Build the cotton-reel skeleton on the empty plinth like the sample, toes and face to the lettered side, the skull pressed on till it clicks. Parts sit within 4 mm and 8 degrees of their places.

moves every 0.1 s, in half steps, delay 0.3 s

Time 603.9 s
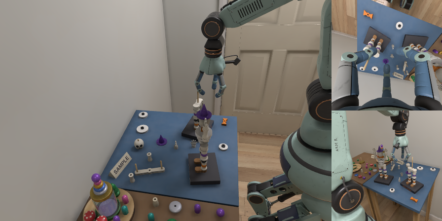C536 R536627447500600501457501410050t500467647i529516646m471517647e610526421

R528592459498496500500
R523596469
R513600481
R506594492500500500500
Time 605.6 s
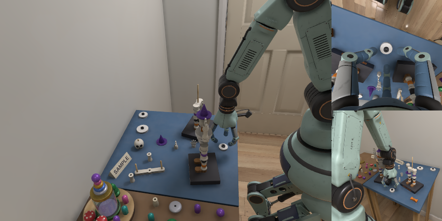C536 R546674433500600500459500409050t500467647i529516646m471517647e585534426

R500524500
R500510500
hold
Rt500505500i496498500m504498500
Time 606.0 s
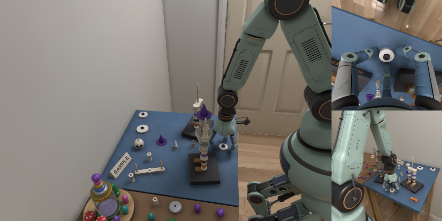C536 R546682434500600500459500409050t500467647i529516646m471517646e577538428

hold
hold
Rt500505500i496498500m504497500
Rt500505500m504497500
Rt500505500i497498500
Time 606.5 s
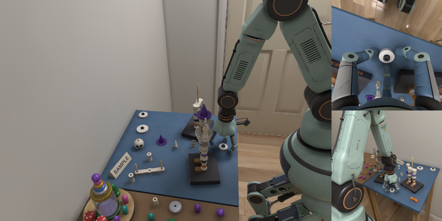C536 R546682434500600500459500409044t500470647i526515646m474515646e577538428

Rt500505500i497498500m504498500
Rt500505500i497498500m504498500
Rt500506500i499500500m504498500
Rt500503499i497499499m503498499
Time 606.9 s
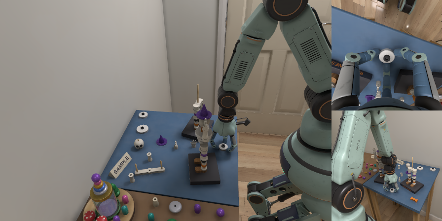C536 R546682434500600500459500409036t500473647i523513646m478513646e577538428

Rt500505497i494497497m506497497
hold
Rt500504498i495497498
hold
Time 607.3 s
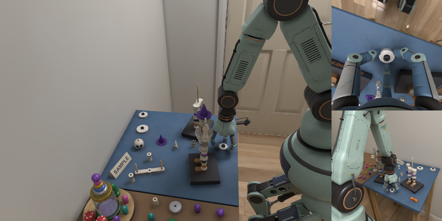C536 R546682434500600500459500409034t500475647i522513646m479512647e577538428

R500502498
hold
hold
R500488498
R500468500
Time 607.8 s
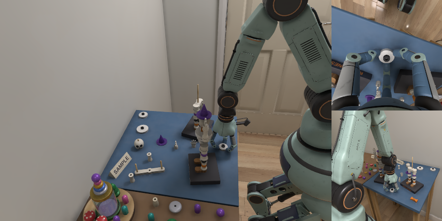C536 R546682434500600500459500409033t500475646i521512646m479512646e577538428

R498438502
R494414506
R489404514
R481404523
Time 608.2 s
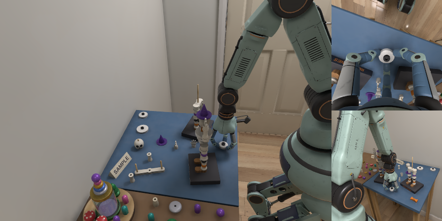C536 R545675434500600500459500409033t500475646i521512646m479512646e584535426

R473404531500502498500
R469408533
R467410535500502500500
R465410537500502500500
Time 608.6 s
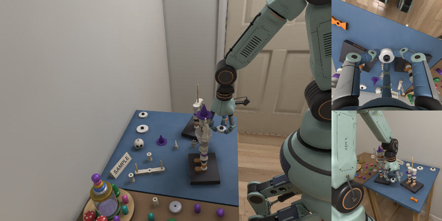C536 R542654438500600500458500409033t500475646i521512646m479512646e600528423

R464410540
R462414544500502500500
R456420550
R452428552500502500500
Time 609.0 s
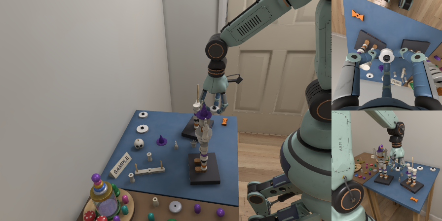C536 R534634447500600500457500410033t500475646i521512646m479512646e605527422

R450438554500502498500
R452450554500504500500
R460472544
R471496531
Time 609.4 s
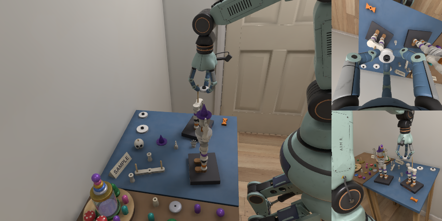C536 R525618458500600499456499410033t500475646i521512646m479512646e600528425

R483512519502500500500
R492518508
R498514500
R500506500
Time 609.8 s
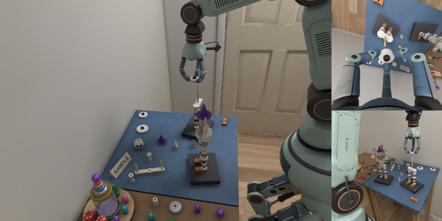C536 R518615465500600500454500411033t500475646i521512646m479512646e594531428

hold
hold
hold
hold
hold
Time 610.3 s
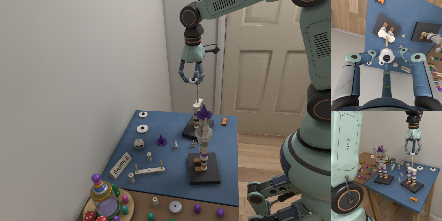C536 R518617465500600500454500411033t500475646i521512646m479512646e593531429

R512502500
R524506501498500500500
R524512501
R516516501
R506516500
R502516500
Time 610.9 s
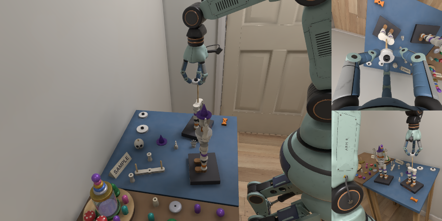C536 R522619465500600499455499411033t500475646i521512646m479512646e595530428

R500528500
R500540500
R500550500
R500554500
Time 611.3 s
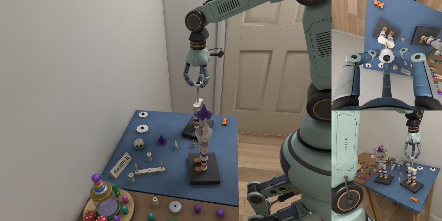C536 R522623465500600499455499411033t500475646i521512646m479512646e595530428

R500556500
R500554500
R500544500
R500532500
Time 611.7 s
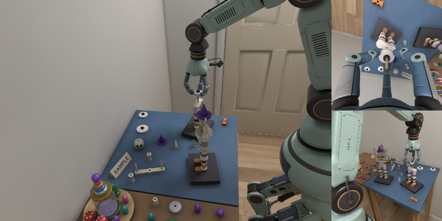C536 R522635465500600499455499411033t500475646i521512646m479512646e591532430

R500520498i495496498
R500510500
R500504500
hold
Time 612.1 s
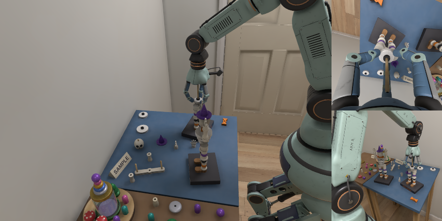C536 R522642465500600499455499411033t500475646i522512646m479512646e588533432

hold
Rt500503500i496498499m504498499
Rt500501500i499499500m501499500
Rt500499500i501501500m499501500
Rt500497500i503501500m497502500
Rt500495500i504502500m496503500
Rt500488500i511506500m489506500
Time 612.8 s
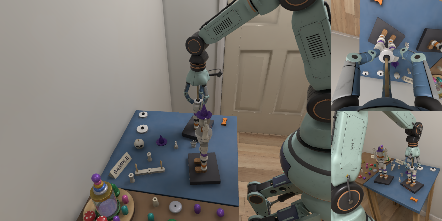C536 R522643465500600499455499411035t500474647i522512646m479512647e588533432

Ri509506500
hold
hold
hold
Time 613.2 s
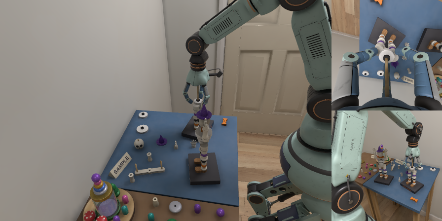C536 R522643465500600499455499411054t500464647i531517646m470517647e588533432

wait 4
R498486500
R494472502t500501500i499500500m501499500
R480464505500494500500m500500501
R460468508500488500500m500500501
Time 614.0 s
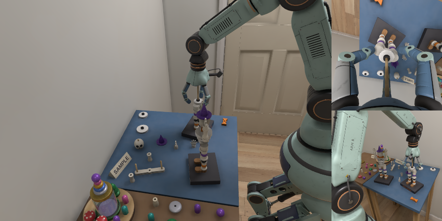C536 R522642465500600499455499411060t500461647i533519646m467519646e588533432

R434492513500482500500m499500500
R417518519500476500500
R409532528500474500500m500500499
R413534538500472502500
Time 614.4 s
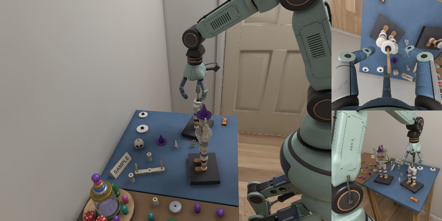C536 R516635467500600499460499408059t500462647i533519646m467519647e584535433

R426536551502470502500
R439538567502470502500
R451538580502472502500
R464534588502474502500
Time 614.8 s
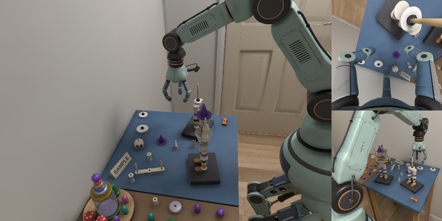C536 R497642474501600499480499402059t500462647i532519646m467519646e568548441

R473528579500478502500
R479524567500480502500
R486518547502486502500
R491512528502492500500
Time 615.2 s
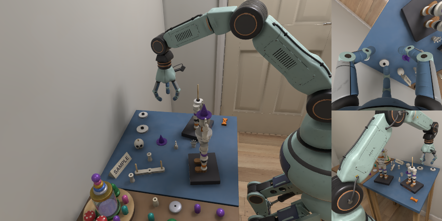C536 R488650491501600499500499400059t500462647i532519646m467519646e558561451

R496504512
hold
hold
hold
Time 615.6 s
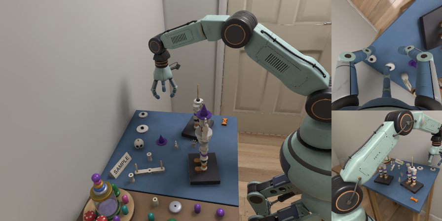C536 R485653500501600500509499400059t500462647i532519646m467519646e556568456

B500501500
B503505500
B508512500
B511516500
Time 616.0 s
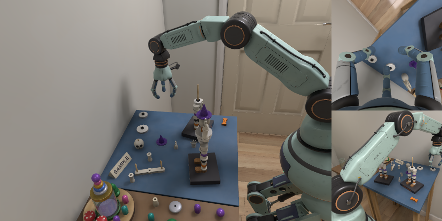C536 R485653500501600500509500400059t500462647i532519646m467519646e556567456

B510514500
B507507500
B510501500
B521499500
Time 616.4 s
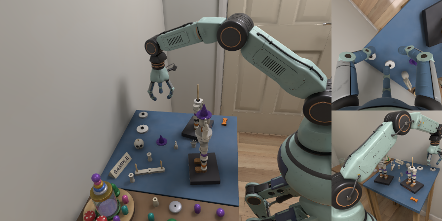C536 R479653495501600500509500400059t500462647i532519646m467519646e551567451

B529499500
B527500500
B514500500
hold
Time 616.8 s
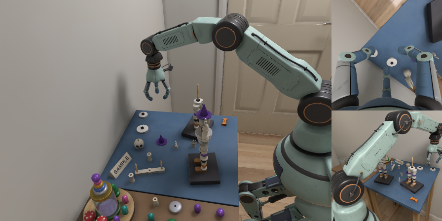C536 R472653497500600500509500400059t500462647i532519646m467519646e543567452

hold
hold
hold
hold
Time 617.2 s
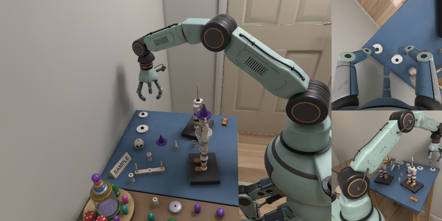C536 R469653498500600500509500400059t500462647i532519646m467519646e540567453

hold
R492510502
R478524505
R462546508
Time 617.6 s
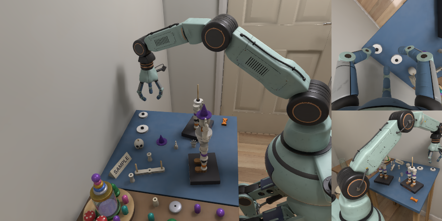C536 R469653498501600500509500400059t500462647i532519646m467519646e540567453

R450560510
R448562510
R456552510
R468536507
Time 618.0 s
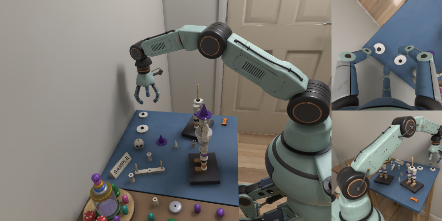C536 R461662499501600500509500400059t500462647i532519646m467519646e534579456

R480522503
R490512500
hold
hold
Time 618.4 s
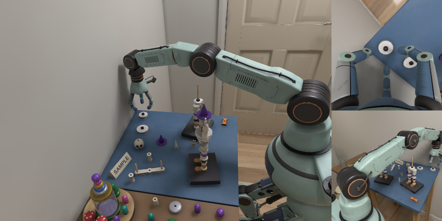C536 R454670501501600500509500400059t500462647i532519646m467519646e528595458

hold
hold
R500516502
R502532502500498500500
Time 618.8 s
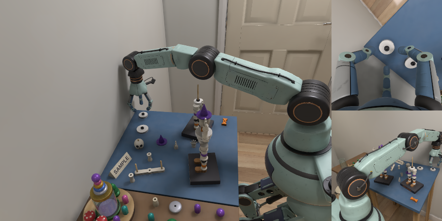C536 R454671501501600500509500400059t500462647i532519646m467519646e528596458

R502546500
R500550500
R500540500
R500524500
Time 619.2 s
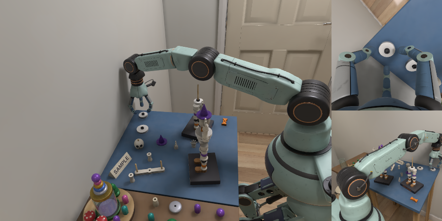C536 R454677501501600500510500401059t500462647i532519646m467519646e528598459

R500512500
hold
Rt500505500i496498500m504498500
hold
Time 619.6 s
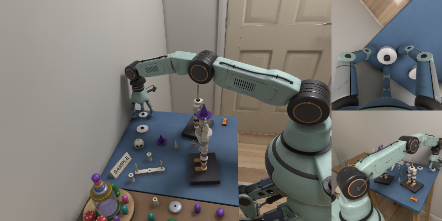C536 R454683501500600500510500401059t500462647i532519646m467519646e527601459

Rt500505500
R500504498500500500500t500505500i497498500m504498500
Rt500505500i497498500
Rt500505500i497498501m504498501
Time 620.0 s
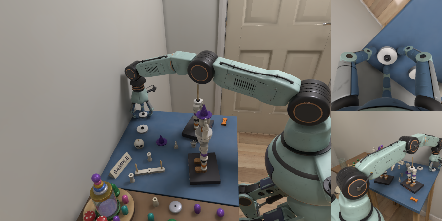C536 R454683501500600500510500401052t500466647i530518646m470517646e527601459

Rt500505500i497498501
R502504500t500505500i496498500m504498500
R502504500500500500500t500500499i495498500m501500500
Rt500503499i497498499m504498499
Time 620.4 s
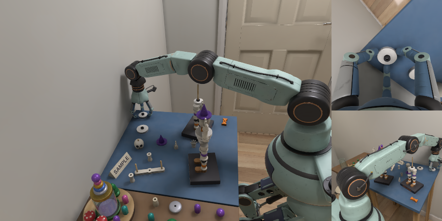C536 R454682501500600500510500401045t500471647i528516647m473515647e527601459

Rt500505498i494496498m507496498
hold
hold
R500504502i495497498
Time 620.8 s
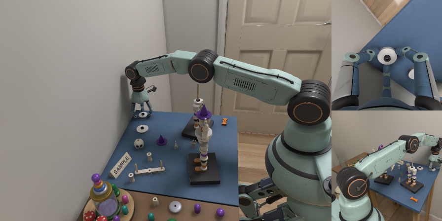C536 R454683501500600500510500401043t500472647i527515647m474515647e527600459

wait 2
R510492496
R523478487
R541452476
R557434466500502500500
R566426461
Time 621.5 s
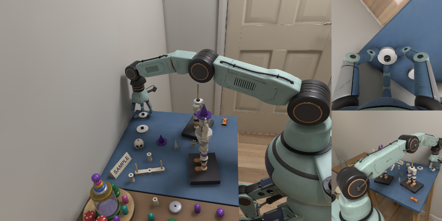C536 R455682500500600500510500401043t500472646i527515646m474515647e529594458

R568424461
R568426461500502498500
R568424459
R568424459
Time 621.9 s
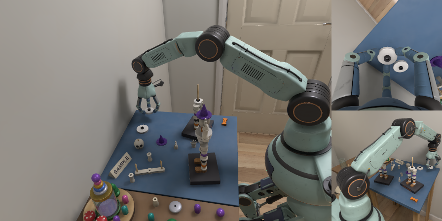C536 R468668493499600501509501400043t500472646i527515646m474515647e538567451

R568424461498502498500
R566424461
R568422459
R566424459
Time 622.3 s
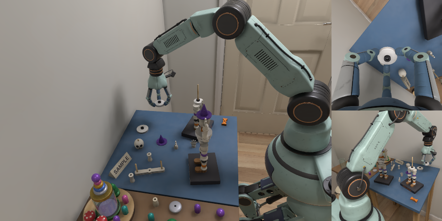C536 R483651484499600501508501400043t500472646i527515646m474515647e552548442

R566424461500502498500
R568424461
R566424461498502498500
R563428463
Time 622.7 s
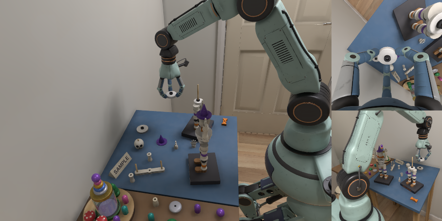C536 R497635475499600501507501400043t500472646i527515646m474515647e569535433

R559436466
R547458472
R533480481500502498500
R518504489
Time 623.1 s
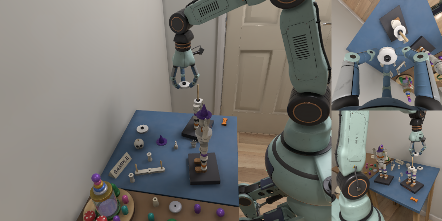C536 R511619466499600501506501400043t500472646i527515646m474515647e585528423

R508518496
R502514498
hold
hold
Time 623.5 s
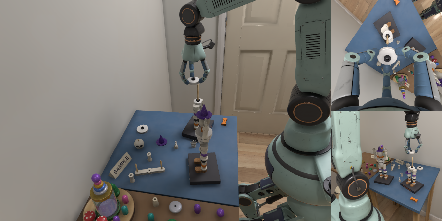C536 R518616463500600501505501400043t500472646i527515646m474515647e589527421

hold
Ri495497499m506495498
hold
hold
R510502512498500500500
